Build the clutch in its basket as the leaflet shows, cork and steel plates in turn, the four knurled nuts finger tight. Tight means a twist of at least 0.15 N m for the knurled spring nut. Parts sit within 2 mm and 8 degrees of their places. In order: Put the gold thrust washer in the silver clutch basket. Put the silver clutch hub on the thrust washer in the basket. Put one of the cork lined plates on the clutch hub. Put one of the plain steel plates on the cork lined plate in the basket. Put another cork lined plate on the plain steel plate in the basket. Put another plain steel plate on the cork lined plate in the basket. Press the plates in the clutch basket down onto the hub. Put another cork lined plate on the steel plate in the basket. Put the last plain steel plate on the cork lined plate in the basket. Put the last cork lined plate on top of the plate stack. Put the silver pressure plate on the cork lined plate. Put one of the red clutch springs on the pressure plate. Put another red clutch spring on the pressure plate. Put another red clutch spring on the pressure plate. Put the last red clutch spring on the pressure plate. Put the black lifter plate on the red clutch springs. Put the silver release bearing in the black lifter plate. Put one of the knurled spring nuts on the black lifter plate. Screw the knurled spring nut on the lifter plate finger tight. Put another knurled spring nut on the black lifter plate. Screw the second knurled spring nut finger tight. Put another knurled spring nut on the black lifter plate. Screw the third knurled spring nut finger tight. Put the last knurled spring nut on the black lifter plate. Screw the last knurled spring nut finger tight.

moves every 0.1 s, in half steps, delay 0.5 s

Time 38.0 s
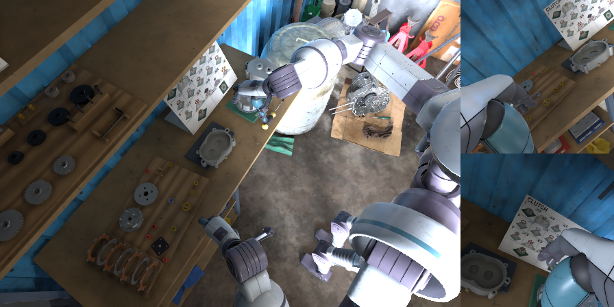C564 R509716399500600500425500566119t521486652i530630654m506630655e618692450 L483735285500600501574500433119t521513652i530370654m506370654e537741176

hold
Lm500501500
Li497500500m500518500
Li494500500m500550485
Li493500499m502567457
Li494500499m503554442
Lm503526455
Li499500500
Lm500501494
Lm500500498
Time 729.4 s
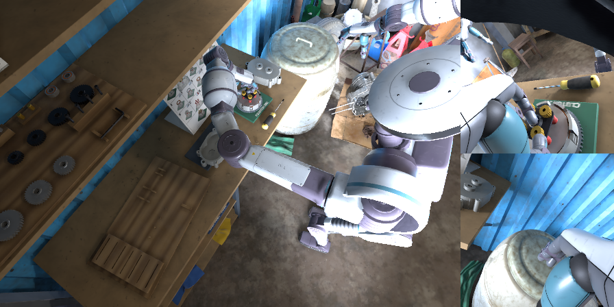C564 R642758514500600500432500573119t521486652i530630654m506630655e725625443 L505772463501600500400501492010t529463633i527420636m509445579e495718357

L497498494502404500500e452486395
L499498496504410499500e461468410
L500498498504418499500
L500500498504426499500
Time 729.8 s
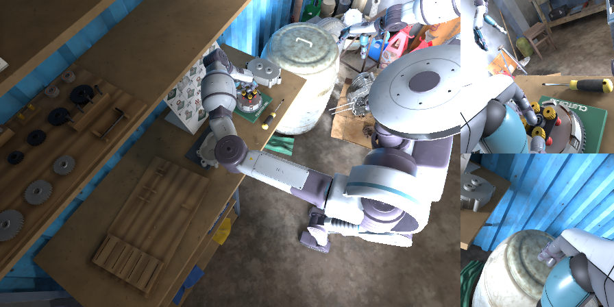C564 R642758514500600500432500573119t521486652i530630654m506630655e725625443 L505771463500600499405500470010t525464634i526420636m509446589e493719352

L500502498502430500500
L500500498502430500500e493502471
L501500496502430502500e502550479
L501502496502428502500e513588492
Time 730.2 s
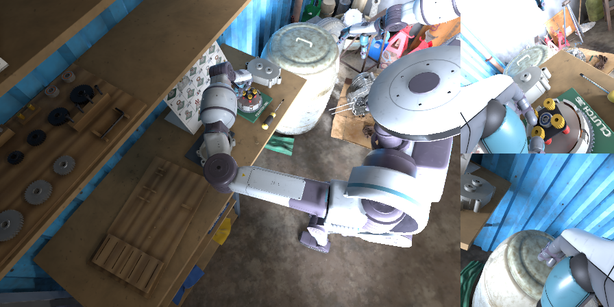C564 R642757514500600500432500573119t521486652i530630654m506630655e725625443 L505771463500600499437499422010t524463633i526420636m509445593e484716333

L498502498502430502500e517580503
L498506500500438502500
L500508500500458502500
L502512500500480502500
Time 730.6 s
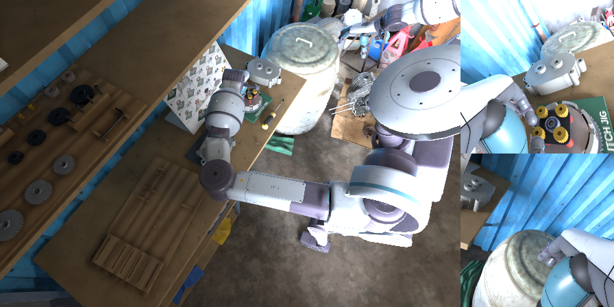C564 R642758514500600500432500573119t521486652i530630654m506630655e725626443 L505771462501600499490500400010t524463633i526420636m509445593e481711325

L500512498
L500504500498500502500
hold
hold
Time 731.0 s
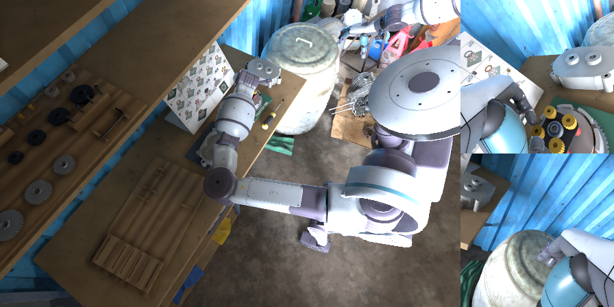C564 R642758514500600500432500573119t521486652i530630654m506630655e725625443 L505772462501600501535500406010t524463633i526420636m509445593e483726325

Li500501500
Lt500497500i501504500
Lt500495500i501505500
Li501505500
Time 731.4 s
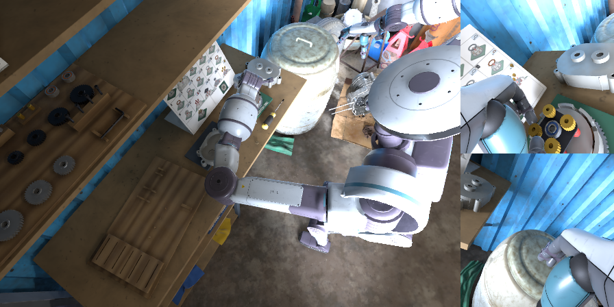C564 R642758514500600500432500573119t521486652i530630654m506630655e725625443 L505774462500600500540500408010t524463633i526420636m509445593e484727325

Lt500501500i500501500
Lt501495497i501507496m500500498
Lt501488493i502513492m500501496
Lt502483491i503518490
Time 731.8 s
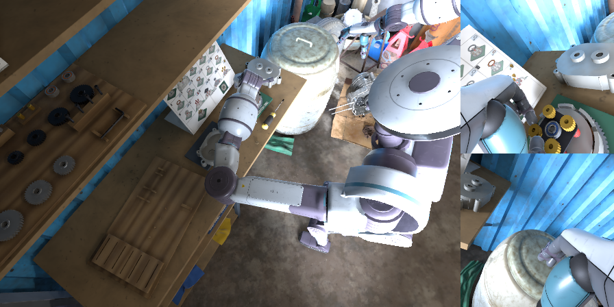C564 R642758514500600500432500573119t521486652i530630654m506630655e725625443 L505774462500600500540500408009t524463633i526421636m509445593e484727326

Li503516491m500500496
L498498500500510500500t502483493i503517492m500500496
L498496502500526500500m500500496
L498496502502538500500m500500496
L498498502502542500500m500500496
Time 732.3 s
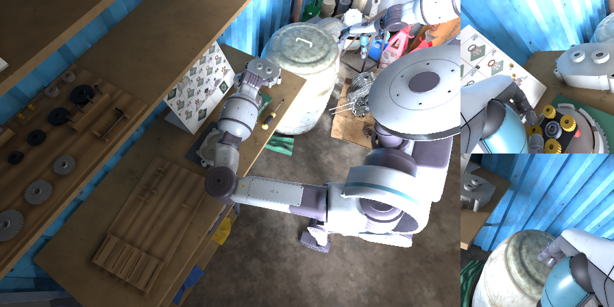C564 R642758514500600500432500573119t521486652i530630654m506630655e725625443 L505774462500600500540500408004t524460633i527425635m509445591e484727326

L498498502500542498500
L500498502500542498500i504517490m500500496e498488498
L500498502502534500500
hold
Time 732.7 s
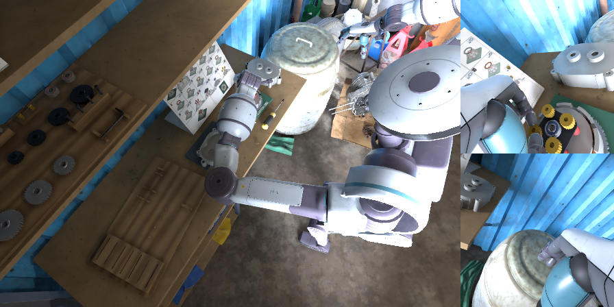C564 R642758514500600500432500573119t521486652i530630654m506630655e725625443 L505774462500600500532500405003t524459632i527426635m509446586e484727325

Lm500498498
L502500502500502498500
hold
hold
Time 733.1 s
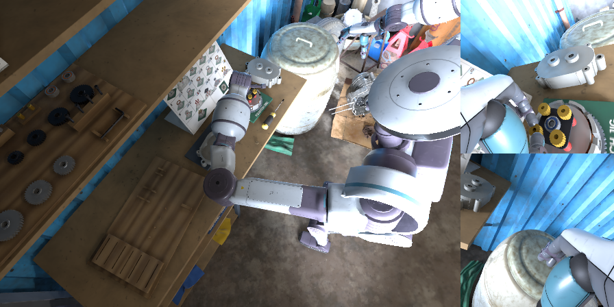C564 R642758514500600500432500573119t521486652i530630654m506630655e725626443 L504774462500600500503500400003t526459633i527425636m509446582e483725324

L504500499500506500500
L504500499500520500500
L502500502500532500500
L504502501500528500500
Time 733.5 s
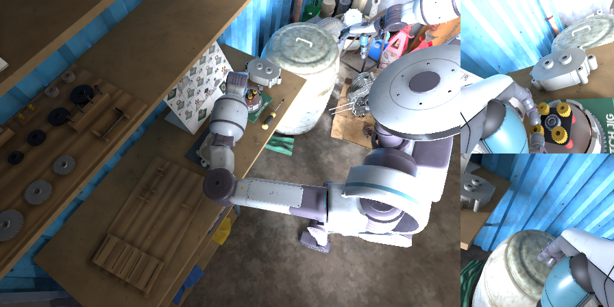C564 R642758514500600500432500573119t521486652i530630654m506630655e725626443 L504773462500600501496501400003t526459633i532426636m509444579e483725323

hold
hold
hold
Lt500492496i499509495
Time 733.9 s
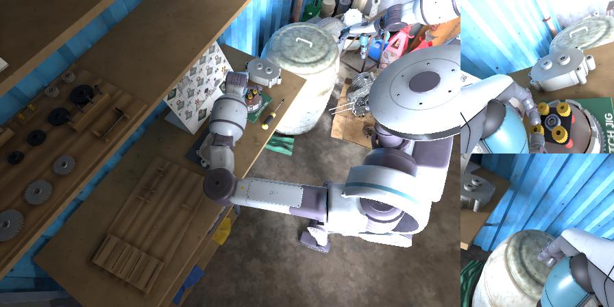C564 R642758514500600500432500573119t521486652i530630654m506630655e725626443 L504773463500600501492501400004t526459633i532425636m509444578e483725324

Lt501500500i500501500
Lt501501500i500499500
hold
Lt500501500i501500500
Li501499500
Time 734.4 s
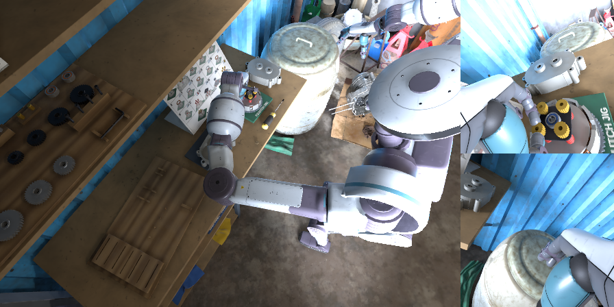C564 R642758514500600500432500573119t521486652i530630654m506630655e725626443 L504773463501600501482501402004t526459633i531425636m509444578e483725324

Lt500503500i501497500
Lt500503500
Li501497500
Lt501500500i501497500
L506496501t500499500
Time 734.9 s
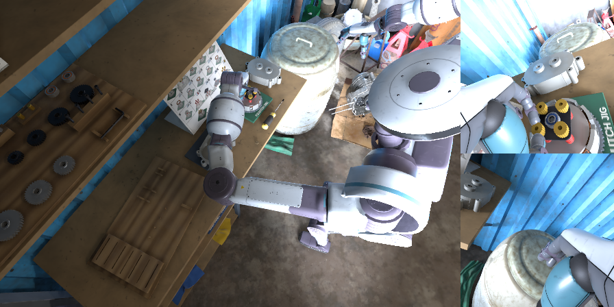C564 R642758514500600500432500573119t521486652i530630654m506630655e725626443 L504773463501600501481501402007t527461633i531424636m509444578e483725324

L506490501t500499500i501497501
L508486501500494500500i502498501
L508490501500476500500
L504496499498454502500e502512498
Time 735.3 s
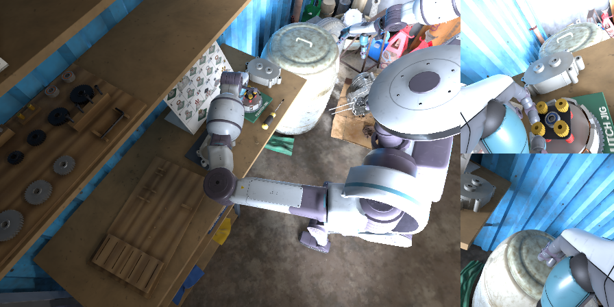C564 R642758514500600500432500573119t521486652i530630654m506630655e725626443 L504773463501600501481501402011t527464633i531422635m509444578e483725324

L500500498498434502500e509530502
L500504498500430500500t499500500i497500500m500501505
L500504498500440502500t498500500m500502509
L500508500500460502500i496501500m500502509
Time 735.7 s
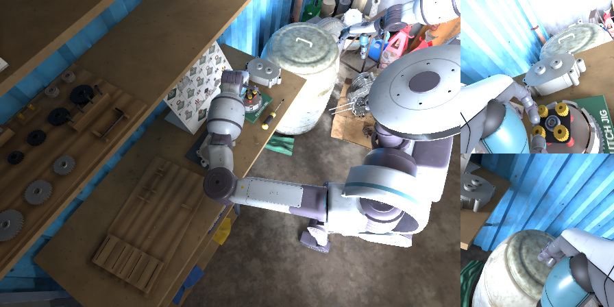C564 R642758514500600500432500573119t521486652i530630654m506630655e725626443 L505771463501600501484501401011t527463633i532420636m509444578e483725324

L500512500t498500500i497501500m500501509
L500512500
Li497500499m500500504
hold
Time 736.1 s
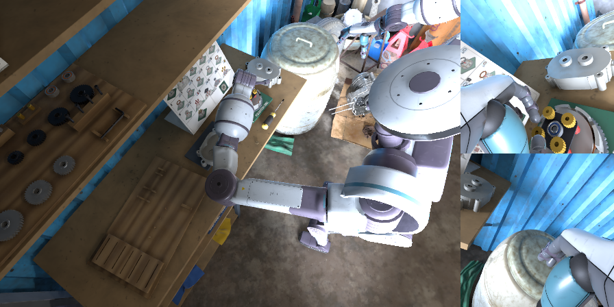C564 R642758514500600500432500573119t521486652i530630654m506630655e725626443 L505771462501600501523500403011t527463633i532419636m509444579e484729324

Li499500500
hold
Lt500497500i501503500
Lt500496500i501505500
